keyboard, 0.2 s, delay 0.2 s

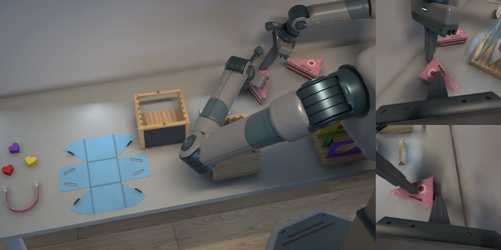R 287 1611 1508, -38 92 -4, 1 4 100, 0. L 262 1590 1425, 37 78 50, 80 0 -60, 0. Base. Camera 1658, 0 79 61, 100 0 0

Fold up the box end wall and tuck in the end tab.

R> d16 r24 w1 z11 L> a5 r16 s4 z15
